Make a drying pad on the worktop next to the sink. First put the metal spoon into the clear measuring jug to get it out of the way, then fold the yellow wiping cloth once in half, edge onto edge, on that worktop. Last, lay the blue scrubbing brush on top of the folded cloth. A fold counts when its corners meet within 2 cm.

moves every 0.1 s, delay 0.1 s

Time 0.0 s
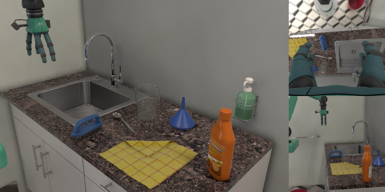C523 R397570520500600500433500574126t518426647i518574647m482574647r482426647e376489450

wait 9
R501501500t500501500i500499500m500499500r500501500
R507504500500498500500t500512500i500488500m500488500r500512500
R514509500500496500500
R524515500500493500500t500510499i500490499m500490499r500510499
R533520500500490500500t500506499i500490499m500490499r500510499
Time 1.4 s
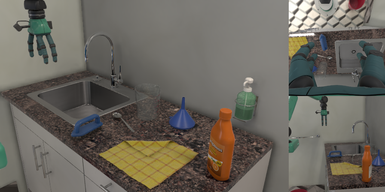C523 R401572520500600500430500571109t518437647i518562647m482562647r482438647e379490452

R539524500500488500500t500506500i500489500m500489500r500511500
R543527499500487500500t500506500i500488500m500488500r500512500
R545527500500486499500t500506500i500488498m500488498r500512498
R545527500500485499500t500507500i500488493m500488493r500512493
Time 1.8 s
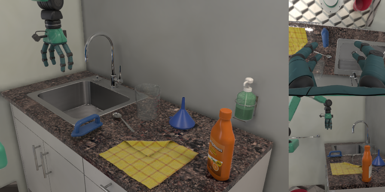C523 R418583520499600500418500558088t518445646i518549647m482549647r482451647e388494457

R544527500500485500500t500508500i500487487m500487487r500513487
R545528499500484500500t500509499i500488487m500488487r500512487
R545528500501484499500t500509494i500489491m500489491r500511491
R544528500501484499500t500509491i500489496m500489496r500511496
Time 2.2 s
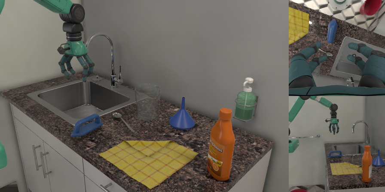C523 R437594520499600500407499538060t518456646i518532633m482532633r482468633e400501464

R544527499500484499500t500511488
R545527499500483499500t500512490
R544528500500483500500t500509494
R542529500500483500500t500507497
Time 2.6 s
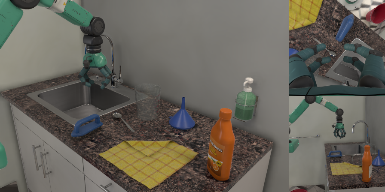C523 R456606519500600500401500514037t518471632i518523631m482523631r482477631e413512469

R539531501500482499500t500505499i500499500m500499500r500501500
R536532501500481499500t500505500
R531533501500481499500t500503500
R528534502500482500500
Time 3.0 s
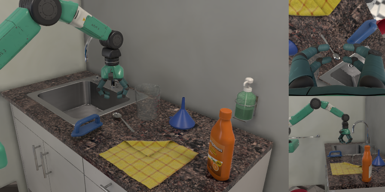C523 R472619519500600499401500488029t518477631i518522631m482522631r482478631e425525473

R524536503501482500500
R521537503501482499500
R517534503500483499500
R513530503500485499500
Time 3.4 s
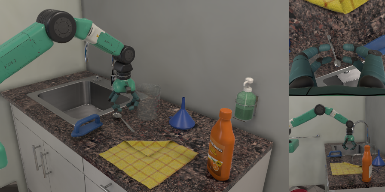C523 R482634520500600500407500462028t518478631i518522631m482522631r482478631e432539476

R509523503500489500500
R506515501501493500500
R503507500
R501502500
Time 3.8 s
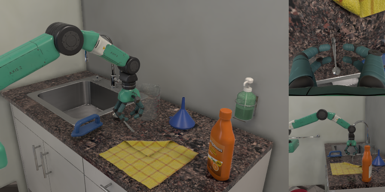C523 R485643521500600500414500449028t518478631i518522631m482522631r482478631e435545477

hold
hold
R501507501
R503515502500499500500
R504524503
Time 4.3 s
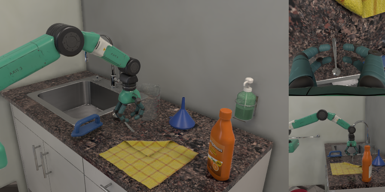C523 R486645521500600500414500449028t518478631i518522631m482522631r482478631e436548478

R505527504500499500500
R504524503
R503518502500499499500
R501514500
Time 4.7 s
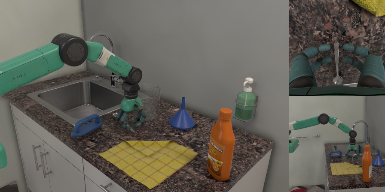C523 R487655523500600500415500448028t518478631i518522631m482522631r482478631e438556479

R499512500
hold
R500502500
hold
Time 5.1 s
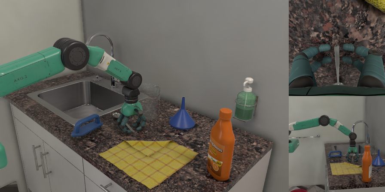C523 R487659523500600500415501447028t518478631i518522630m482522630r482478630e438558480

hold
Rt500504500i500495500m500495500r500505500
hold
Ri500495500m500495500r500505500
Rt500503500i500495500m500495500r500505500
Ri500495500m500495500r500505500
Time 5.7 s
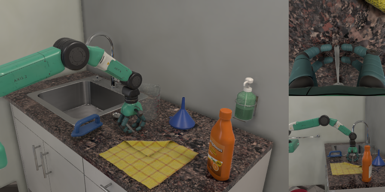C523 R487659523501600500415501447019t518482630i518517630m482517630r482483630e438558480

Rt500503500i500495500m500495500r500505500
Rt500503500i500496500m500496500r500505500
Rt500504500i500496500m500496500r500505500
Rt500504500i500496500m500501500r500499500
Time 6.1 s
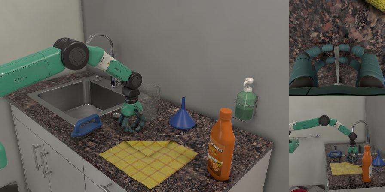C523 R487659523501600500415501447010t518486630i518512630m482512630r482488631e438558480

Rt500504500i500501500m500501500r500499500
Rt500500499i500499500m500499500r500502500
Rt500501499i500496498m500495498r500506498
Rt500502498i500493497m500493497r500507497
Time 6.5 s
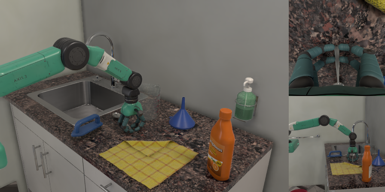C523 R487659523501600500415501447007t518488630i518511631m482512630r482488631e438558480

Ri500494497r500505497
Rm500495498
hold
Rr500505498
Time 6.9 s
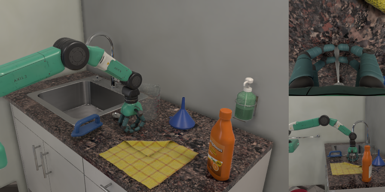C523 R487659523500600500415501447007t518488630i518511630m482511630r482489630e438558480

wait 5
R500498500
R500493500
R500487500
R500484500499499499500
R499480500498497496500
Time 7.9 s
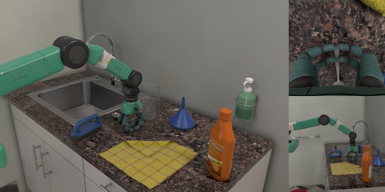C523 R487655523501600500415500447007t518488630i518510630m482511630r482489631e437555479

R497474499497494493500
R496466499496492490500
R495461498496490488500
R495458498495489486500
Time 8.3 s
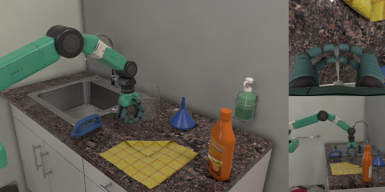C523 R487643522512599496421507439007t518488630i518510630m482511631r482489631e431541479

R496457498494489486500
R497457499494489486500
R498457501494489486500
R500458503495489486500
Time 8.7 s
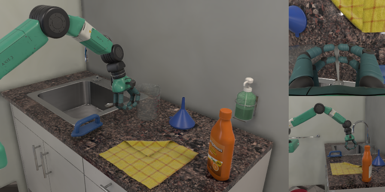C523 R486625521534594492435517426007t518488630i518510630m482511631r482489631e420526478

R502459505495489486500
R503459506494489486500
R504459507494489486500
R505459508495489486500
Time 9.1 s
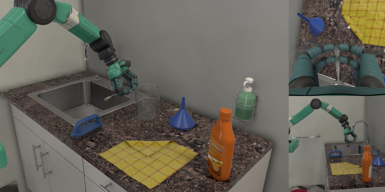C523 R487607524553584492452522415007t518488630i518510630m482511631r482489631e412517476

R506459509495489486500
R507461511494489486500
R508465512494489486500
R510469515495489486500
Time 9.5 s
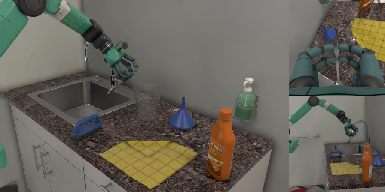C523 R490590528570571495471523407007t518488630i518510630m482511631r482489631e407513475

R512472516495489486500
R515475518495489486500
R517479521495489485500
R518483524495489485500
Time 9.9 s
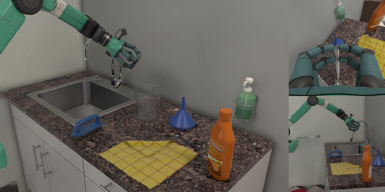C523 R496578535583555503491519402007t518488630i518510630m482511631r482489631e406513476

R520486526495489486500
R522489528495489486500
R524493529495489486500
R525496530495489486500
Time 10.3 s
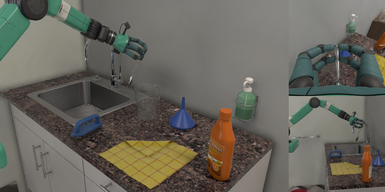C523 R505572546592537513510511401007t518488630i518510630m482511631r482489631e410521481

R523498528495490487500
R519499522496492489500
R514499515498494493500
R508499509499496496500
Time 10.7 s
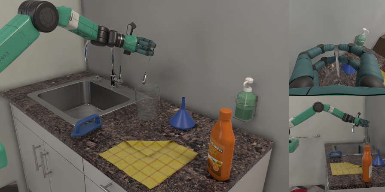C523 R515571557595523523523501403007t518488630i518510630m482511630r482489631e415530485

hold
R500500501500499499500
hold
Rt500502500m500495497r500505497
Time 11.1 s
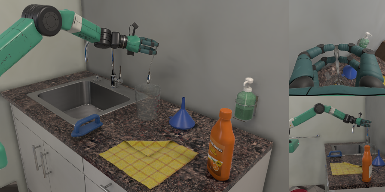C523 R516570559594521526526500403007t518488630i518510630m482511630r482489631e416531485

hold
R500503501
R500510501
R500521501
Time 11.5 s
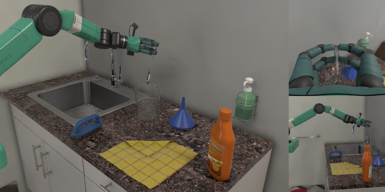C523 R516571559594521526526500404007t518487631i518510630m482511630r482489631e416532486

R500532501500500499500
R500540502
R500544502500500499500
R499546502501500499500
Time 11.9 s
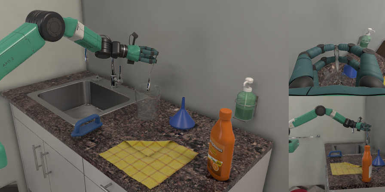C523 R516585560595520526526500404007t518487631i518510630m482511630r482489631e418540489

R499544502501500498500
R500539502
R500530501
R500522500
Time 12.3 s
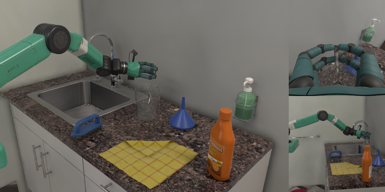C523 R516603561595518526526500404007t518487631i518510630m482511630r482489631e420551493

R500516500
R500514500
R500513500
R500510500
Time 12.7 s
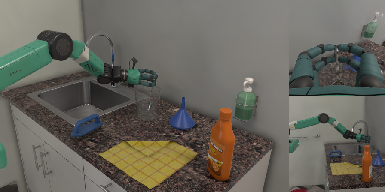C523 R516610561595518526526500404007t518487631i518510630m482511630r482489631e421555494

hold
hold
hold
hold
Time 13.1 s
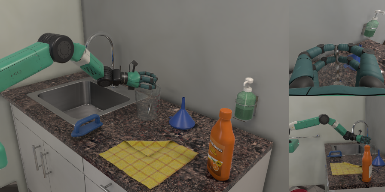C523 R516612561595518526526500404007t518487631i518510630m482511630r482489631e421556494

Rt500502499i500496498m500496498
Rt500495505i500503505m500502504r500499504
Rt500478515i500524517m500523517r500478516
Rt500456517i500544518m500549518r500452518
Rt500449510i500553510m500556510r500443510
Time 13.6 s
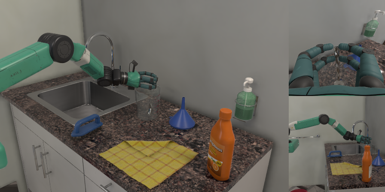C523 R516612561595518526526500404035t518473642i518524643m482524643r482477643e421556494

Rt500464501i500537501m500540500r500460500
Rt500482497i500519497r500480496
Rt500493498i500511498m500507498
hold
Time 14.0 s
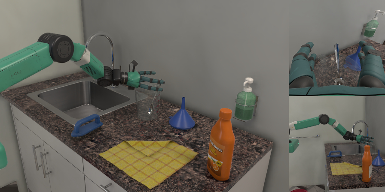C523 R516612561595518526526500404124t518428647i518568648m482572647r482428647e421556494

Rt500498500
Rt500506501i500494500m500495500r500506500
R498496499502502501500t500513500i500488500m500488500r500512500
R496491499504504502500m500489500r500512500
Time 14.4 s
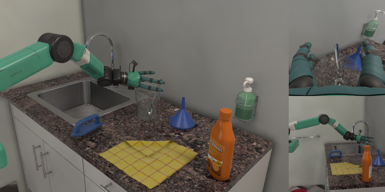C523 R516612561595518526526500403124t518430647i518570648m482570647r482430647e421556494

R494483499506508503500t500508499i500491499m500490499r500511499
R492479498508511504500t500506499i500490499m500490499r500511499
R491476497510514506500t500505500i500490500m500489500r500511500
R490476496510515507500t500506500i500489500m500488500r500513500
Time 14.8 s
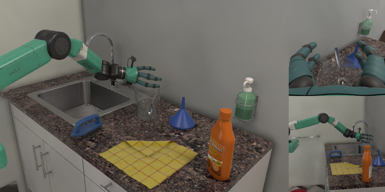C523 R513604560597520516513511402098t518442646i518556647m482555646r482446646e417552496

R492479492511515506500t500507500i500488500m500488500r500513500
R493483489511515506500t500508500i500489500m500488500r500512500
R495488485511515506500t500508500i500489500m500488500r500512500
R496492482511515507500t500509500i500488500m500488500r500512500
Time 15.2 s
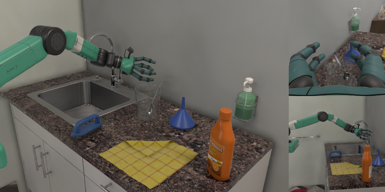C523 R510596555596528498490528404076t518451647i518543647m482541647r482461646e414549496

R498497478511515507500t500509500i500488500m500488500r500512500
R499500474511515506500t500510500i500488500m500488500r500511500
R500503472511515506500t500512500i500489500m500495500r500505500
R500504471511515506500t500512500i500494500m500495500r500504500
